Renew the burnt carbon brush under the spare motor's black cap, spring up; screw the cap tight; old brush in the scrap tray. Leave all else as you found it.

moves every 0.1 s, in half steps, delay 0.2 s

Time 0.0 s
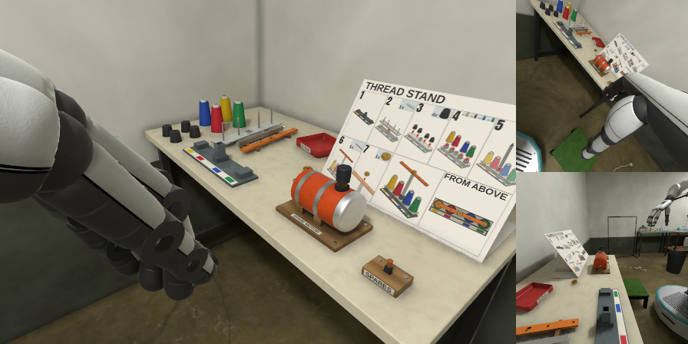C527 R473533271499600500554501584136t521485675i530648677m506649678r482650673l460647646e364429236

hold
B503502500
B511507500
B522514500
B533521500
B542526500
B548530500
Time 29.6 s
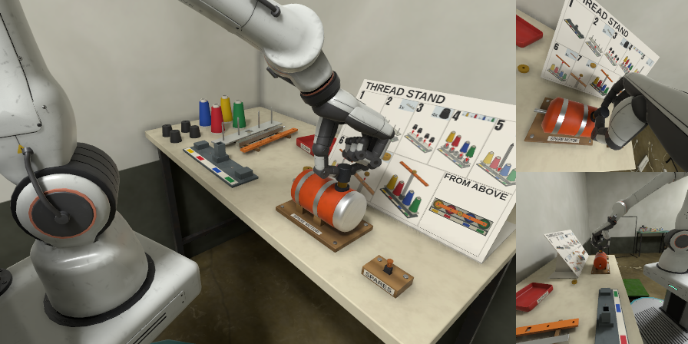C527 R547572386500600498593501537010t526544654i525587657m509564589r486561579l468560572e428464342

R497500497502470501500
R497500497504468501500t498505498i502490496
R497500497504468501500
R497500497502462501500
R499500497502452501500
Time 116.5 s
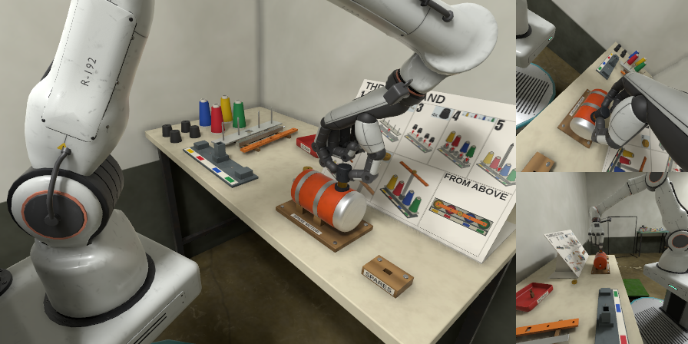C527 R547572387500600500435500576013t524541655i525588657m509561605r486557593l470556585e476472351

R499498497500530500500t501507498i501496497m500501497r500500497l500500498
R501500498501560498500t501510497i501493496m500499495r500500496l501500496
R501498498501588498500i501492496m500500495r500500496
R500496496501600498500t501508498i501492497m500500495r500500496l501501496
R500498496501602496500m500500495r500500496l501501496
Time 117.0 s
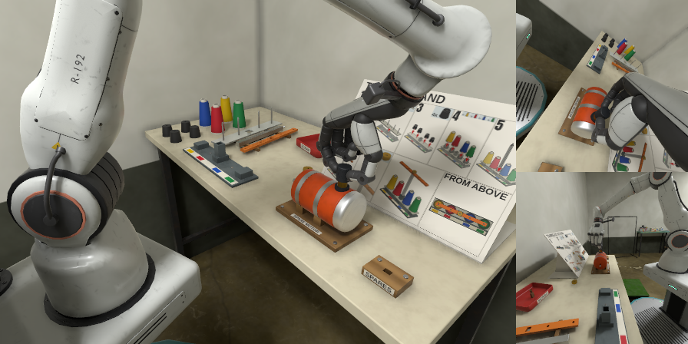C527 R547572387499600499466500594010t524543654i525587656m509561602r486557590l470556582e466468348

R500498496501592496500m500500496r500501496
R498498495501580496500m500500496r500501496l500501497
R498498495501572496500i502491496m500500496r500501496l500501497
R498498495501560496500
R498498495499548497500m500501496r499501497l500501497
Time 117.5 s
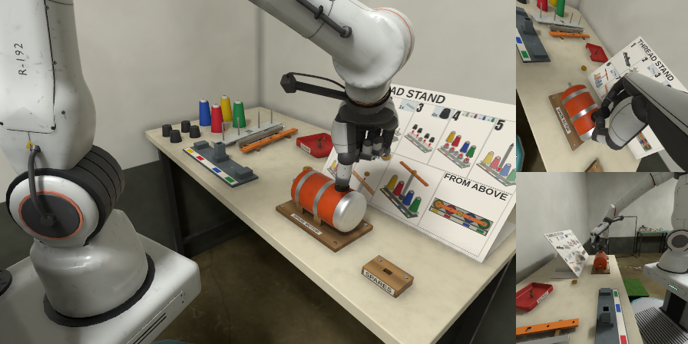C527 R547572387498600500549501587009t524544654i525587656m509562595r486558584l470557577e441463345

R498498495499542497500
R497498497499540497500
R497498497499540497500m500502498r500502498l500501499
R498500495499536497500
R497498497501534498500
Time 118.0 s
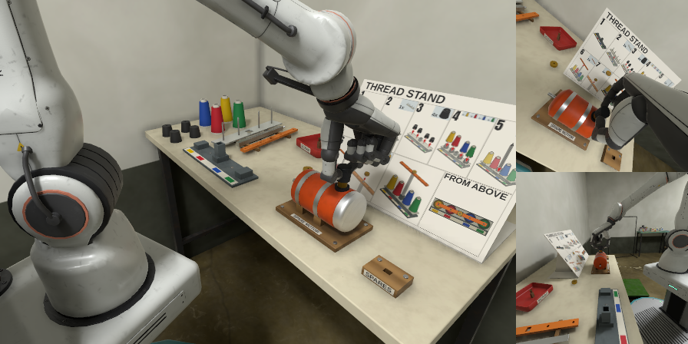C527 R547572387499600500582501557010t525544654i526587657m509563590r486558581l469559573e431464343

R497498497500532500500
R497500497500530500500
R497500497498532499500
R497498497498532499500
R497500497500532500500
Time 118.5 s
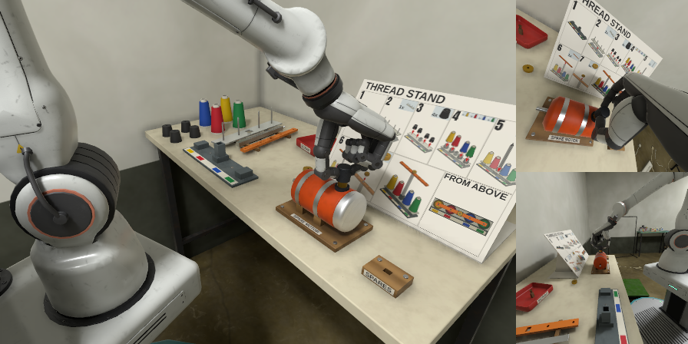C527 R547572386499600500596500529010t525544654i526587657m509564589r486560580l469559573e428464341

R497500497500538500500
R495498496498540499500
R495498496498540499500
R497500497500542500500
R497500497500550500500
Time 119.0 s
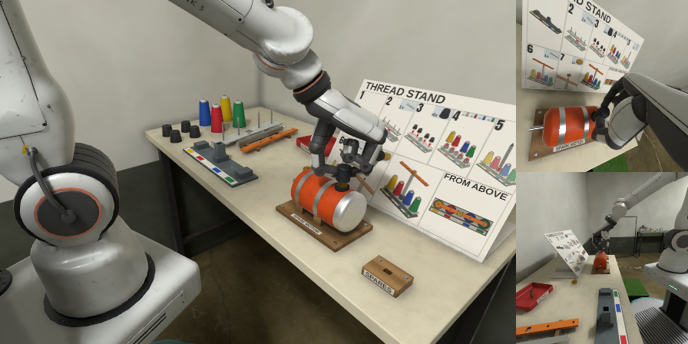C527 R547572386500600500600500495010t525544654i526588657m509564589r486560580l469559573e430464341

R495500496499568502500
R495500496499586502500
R495498496497598501500
R494498498497602501500
R496500499499604502500
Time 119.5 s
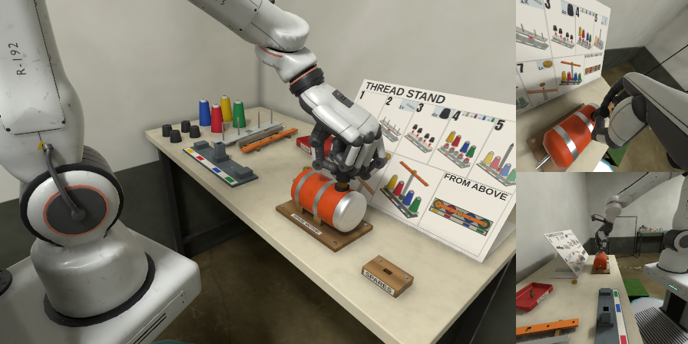C527 R547572386500600501577501436011t526544654i526587656m509564589r486560580l469559573e443464349

R496500500499604502500
R496500500501604503500
R496498500501604503500
R496498500500604504500
R497500501501604503500
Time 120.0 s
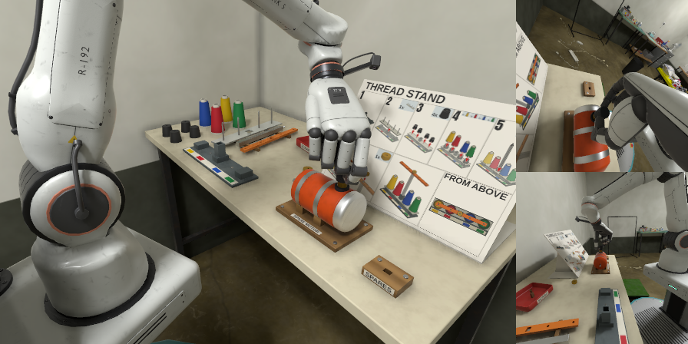C527 R546572386501600500488501401011t525543654i526586656m509564589r486560580l469559573e467471365

R497498501502604501500
R497498501504604501500
R500498500504604501500
R500498500504594501500
R498498499502558501500
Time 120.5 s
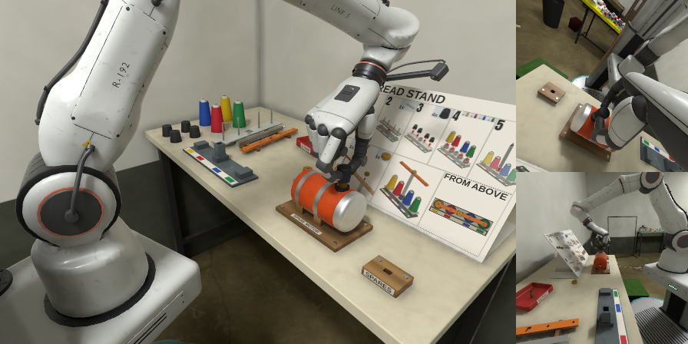C527 R546573387501600499410500457011t525543654i526586656m509564589r486560580l469559573e484479365

hold
hold
R496496499503498499500
Rt500506498i501494498r500501500
R498498499500496500500t500502499i500498499
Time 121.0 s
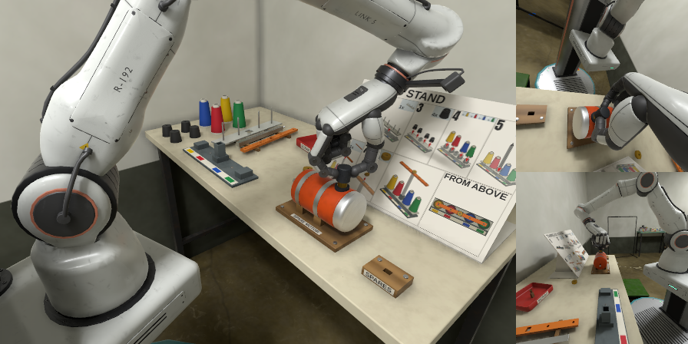C527 R546573387500600499400500492011t524543654i526586656m509564589r486560580l469559573e485479362

R498498499500490500500t500499500i500501500r500499500
R496498499501482498500t500499500i500501500r500499500
R496498499501470498500t500498500i500502500
R496498499500440500500t500498500i500502500
R496500499498410499500t499495501i499507500m500499503r500500502l500499502
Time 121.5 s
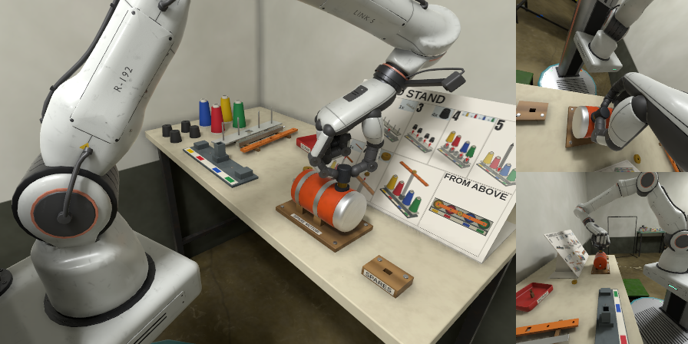C527 R546572387500600500402500482014t525541655i526587657m509564589r486559580l469559573e484479363

R496500499498396499500t499495501m500499508r500497504l500500504
R497498497498394499500t499498500m500499508r500498508l500499505
R498498495496396499500t500502499m499500509l502496506
R498498495497396497500m499499508r500500504l501497507
R499496497499394497500m500499507r500500503l501498504
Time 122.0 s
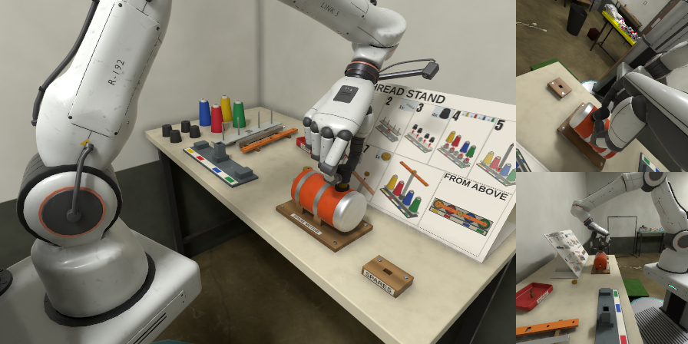C527 R546573387499600501450501413021t524536655i525594657m509563596r486557586l469558577e472473366

R500496496499394497500r500500503l500500503
R500498496499394497500m500500502l500500502
R501498498499396497500r499500503
R500498500499396497500m500500501r499500503
R501498498499400497500l501500501
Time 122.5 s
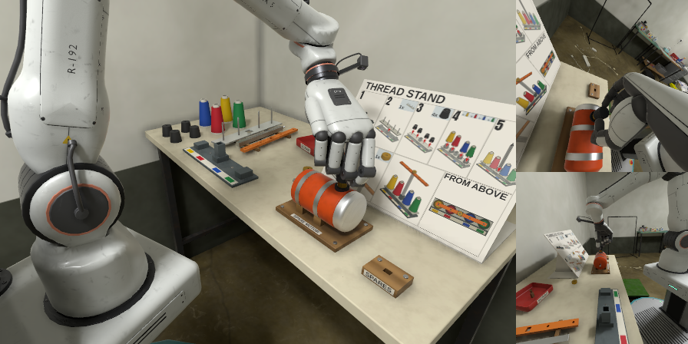C527 R546573386499600500546501411019t524538654i525595657m509562605r486557591l469555584e449465354

R501496498501410496500
R500496500503420497500
R500498500501428496500
R500498500501444496500
R501498498503462499500
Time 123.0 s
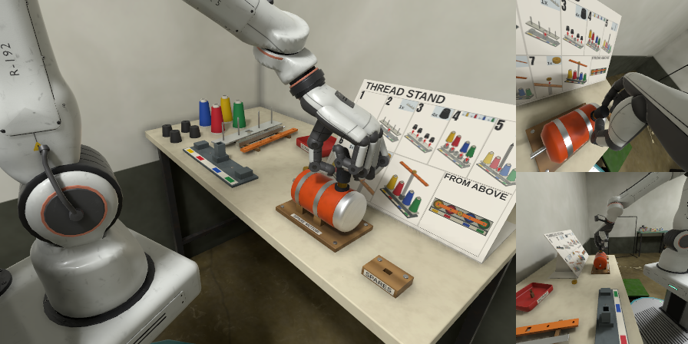C527 R547573386499600499598501478018t524539654i525595657m509562605r486557594l470556585e431464341

R501498498503468499500
R500498500501468498500
R500498500501468498500
R501498498502468501500
R503500499502468501500
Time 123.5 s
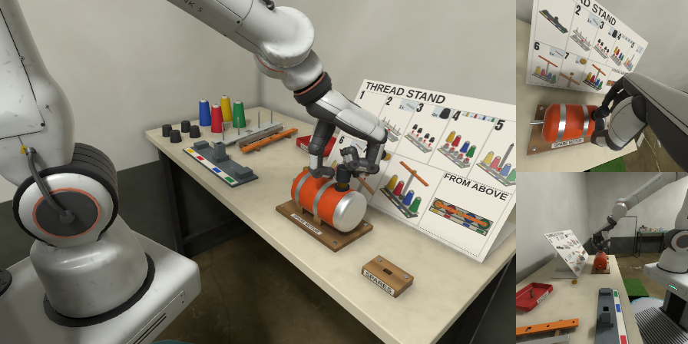C527 R547572386500600499599501515018t524539654i525595657m509562605r486557594l470556585e428464341

R502500501503470499500
R500500500501470498500
R500498500500470500500
R500498500502468501500
R500500500502468501500
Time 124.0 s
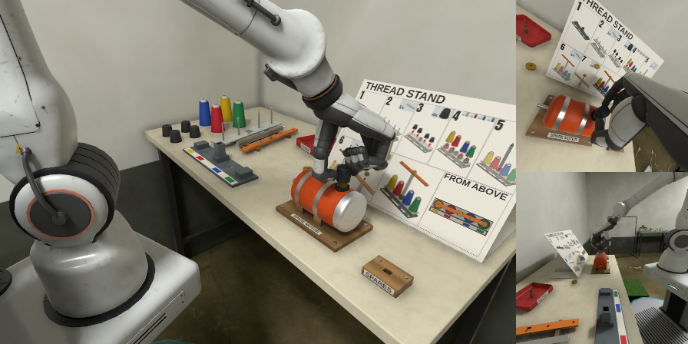C527 R547572386500600499590500544018t524539654i525595657m509562605r486557594l470556585e429464342

R500500500500468500500
R502500501500460500500
R502500501500452500500
R499500502502450501500
R499500502501444503500
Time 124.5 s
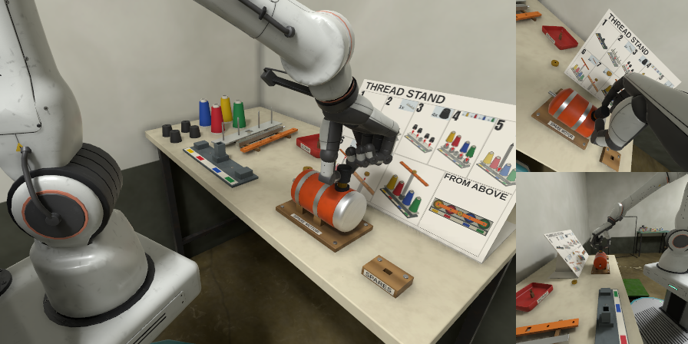C527 R547572386501600499570500572018t524539654i525595657m509562605r486557594l470556585e436463344

R500500500499432502500
R500500500499420502500
R497502501499410502500
R497502501499400504500
R500502500499424504500
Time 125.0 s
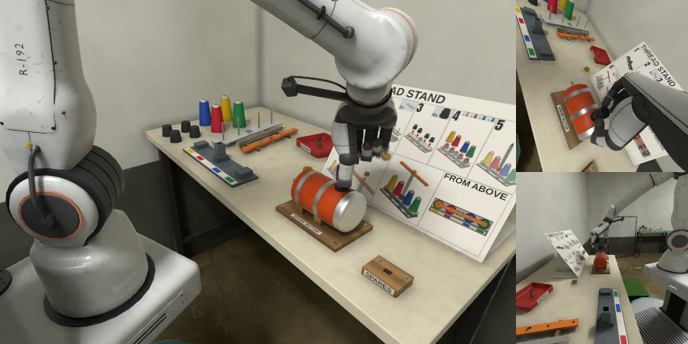C527 R547572387502600500512500599018t524539654i525595657m509562605r486557594l470556585e456465346

R500502500499466504500
hold
hold
Ri500499499
R498500499499504502500t500505500i500494499
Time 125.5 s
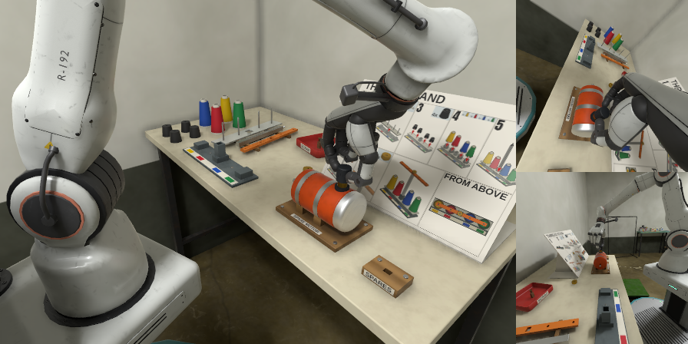C527 R547572387501600500469500595018t524539654i525595657m509562605r486557594l470556585e467468348

R498498499500504500500i500495500
R499498497500504500500i500495500
R498498499500504500500t500499500i500495500
R498500499500506500500t500497500i500499500
R498500499500510500500t501504498i501494497m500500498r500500498l500500498
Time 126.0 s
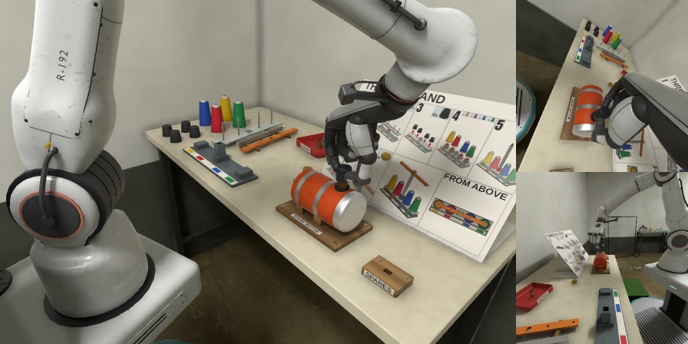C527 R547572387500600500472500596012t524543654i525590657m509562605r486557594l470556585e466468347

R499498497500518500500t502513495i503487493m500499495r500500496l501500496
R501498498501530498500t502519492i503482490r500500496
R499498497501556498500t502516493i503483491m500500495r500500496l501501496
R499498497501580498500t502518493i503481491m500500495r500500496l501501496
R500498496501588498500r500501496
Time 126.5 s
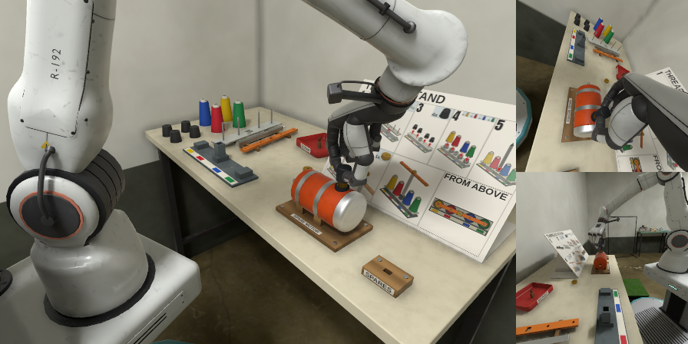C527 R547573387499600500499500600009t525544653i525587655m509561600r486557589l470556581e459466346

R500498496501582498500m500500496r500501496l500501497
R500498496501572498500m500500496r500501496l500501497
R500498496501556498500
R498498495499546497500m500501496r500501496l500501497
R498500495499544497500
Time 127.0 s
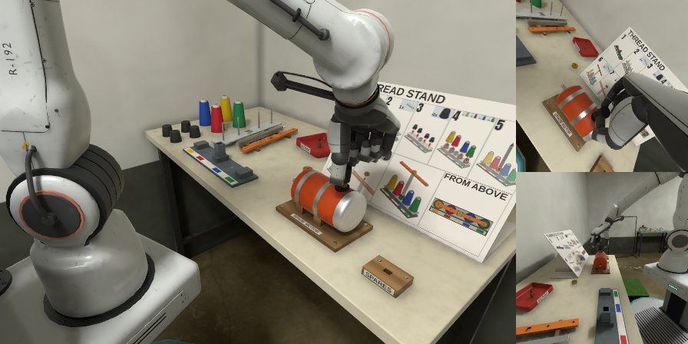C527 R547573387499600500561501579008t525545654i525587656m509561594r486558584l470558576e438463345

R498500495499542497500
R498500495499538497500m500502498r499502499l500501499
R498500495499534497500
R498500495500530500500
R498500495500530500500r500502499
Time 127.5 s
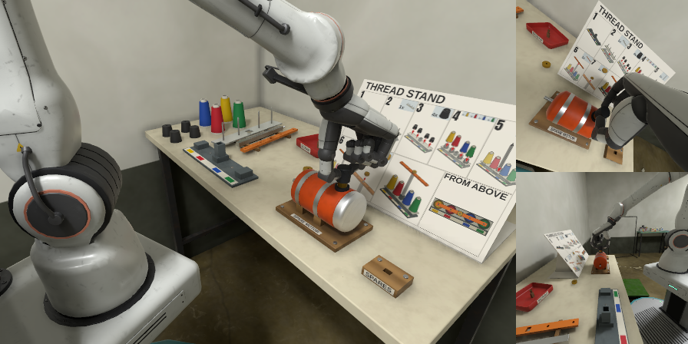C527 R547573387499600500587501549009t525545654i525587656m509564590r486559580l469559573e430464342

R497500497500530500500
R497500497500530500500
R498500495498532499500
R498500495498534499500
R498500495500534500500
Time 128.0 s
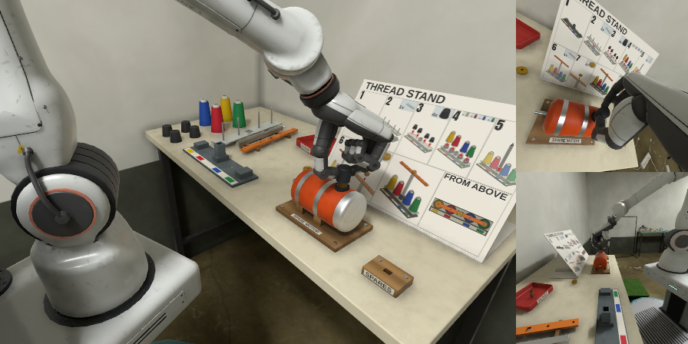C527 R547573386499600500597501522010t525545654i525587656m509564589r486561579l469559573e428464341

R498500495500534500500
R496500494498536499500
R495500496498544499500
R495500496500560500500
R496500494500574500500
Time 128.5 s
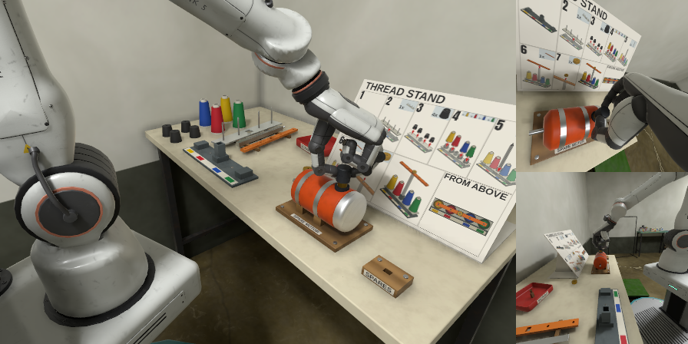C527 R547573386500600500599500489010t526545654i525587656m509564589r486561579l469559573e431464341

R496500494499584502500
R495500496499590502500
R495500496497572501500
R495500496497552501500
R495500496499540502500
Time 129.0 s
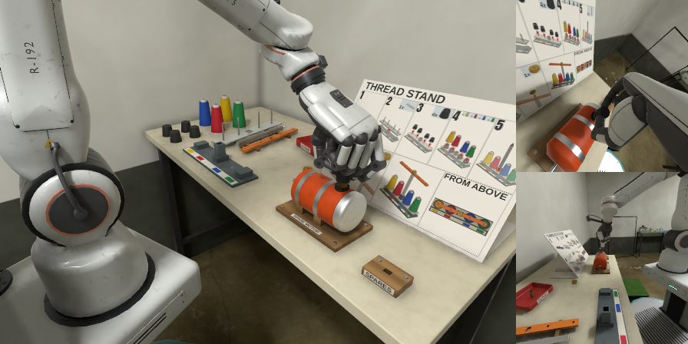C527 R547573386500600501566501425010t526544654i525587656m509564589r486561579l469559573e446464351

R495500496500538500500t500518492
R493500497500536500500
R493500497499536502500
R493500497499538502500
R493498497500538500500
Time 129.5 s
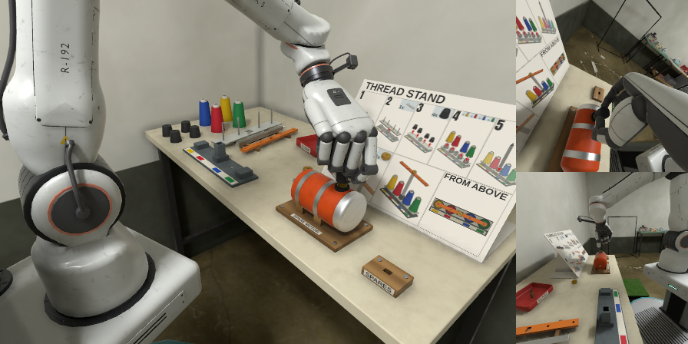C527 R547573386501600500534500406010t525544654i525586656m509564589r486561579l469559573e455466358

R493498497502538501500
R493498497502538501500
R492498499501538503500
R494500500501536503500
R494500500502530501500
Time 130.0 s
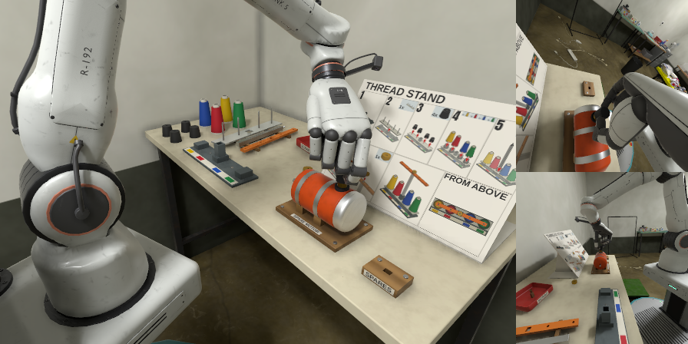C527 R546573386501600500500500400010t522544654i525586656m509564589r486561579l469559573e463470364

R492498499502520501500
R492498499502516501500
R494498500502514501500
R494498500500514500500
R494498500500514500500t508520492i503483492
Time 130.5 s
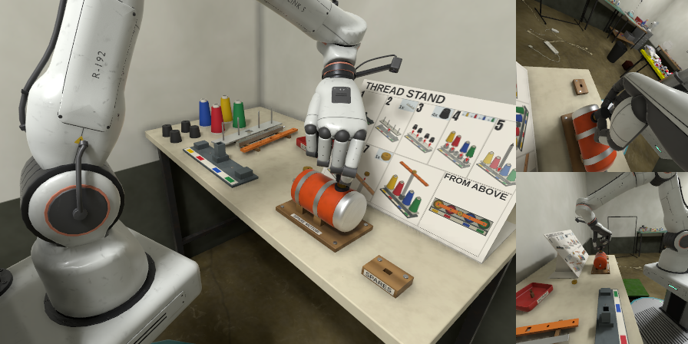C527 R546573386500600500480500402010t519543654i525585655m509564589r486561579l469559573e468471365

R496498500502514501500
R496498499502514501500
R496498499500514500500
R498498499500514500500
R498498499502514501500
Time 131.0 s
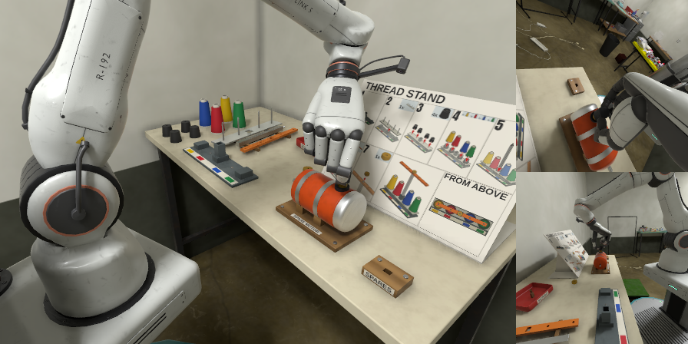C527 R546573387500600500468500405010t520543654i525585656m509564589r486561579l469559573e470473366

R498500499503514499500
R498500499503514499500
R498498499500514500500
R498498499500498500500t509520491i503484492
hold
